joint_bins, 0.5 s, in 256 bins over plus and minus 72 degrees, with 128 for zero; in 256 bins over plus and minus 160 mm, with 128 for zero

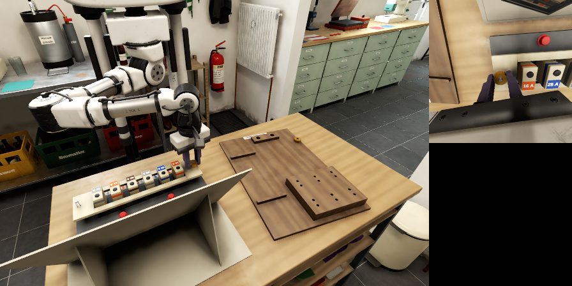R joints 54 89 -84 131 93 -95 60, 592 69 91, 0 0 -100, 29 -96 0, 26. Torso joints 665. Base. Camera 1137 -43 579, -76 26 -60, 33 94 -1

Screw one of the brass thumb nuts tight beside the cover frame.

128 129 127 128 128 130 234 1 130 128 128 128
